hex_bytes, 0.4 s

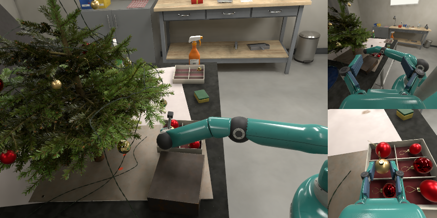R -30 820 960, 8 52 85, 99 7 -13, 39. L 313 391 329, -28 7 96, 96 5 28, 96. Camera 1690, -4 58 81, 100 8 0

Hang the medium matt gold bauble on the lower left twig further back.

8796D265CA627D3607A18800800800800800800000
